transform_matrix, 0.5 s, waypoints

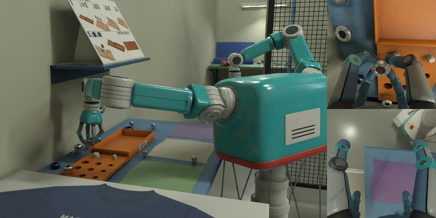R 434 -213 141, 0 0 -100, 0 100 0, 126, tips 0 -73 123, 72 0 123, 0 72 123, -72 0 123. L 424 563 80, 8 6 -99, -9 -99 -7, 26, tips 0 19 123, 20 0 123, 0 -21 123, -21 0 123. Base. Camera -801 1007 488, 82 -53 -22, -54 -84 -1
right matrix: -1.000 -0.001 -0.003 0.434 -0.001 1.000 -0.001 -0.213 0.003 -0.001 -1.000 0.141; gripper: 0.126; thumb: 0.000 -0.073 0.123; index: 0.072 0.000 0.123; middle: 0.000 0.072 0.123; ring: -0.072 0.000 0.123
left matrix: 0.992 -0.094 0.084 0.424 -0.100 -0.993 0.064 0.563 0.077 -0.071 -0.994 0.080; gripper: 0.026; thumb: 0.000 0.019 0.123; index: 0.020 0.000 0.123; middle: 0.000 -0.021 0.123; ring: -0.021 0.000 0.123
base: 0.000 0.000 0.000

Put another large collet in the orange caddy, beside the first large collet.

right matrix: -1.000 0.000 -0.001 0.434 0.000 1.000 0.000 -0.213 0.001 0.000 -1.000 0.142
left matrix: 0.992 -0.095 0.081 0.359 -0.100 -0.993 0.063 0.620 0.074 -0.071 -0.995 0.076; gripper: 0.011; thumb: 0.000 0.007 0.118; index: 0.002 -0.001 0.115; middle: 0.000 -0.003 0.114; ring: -0.004 -0.001 0.116
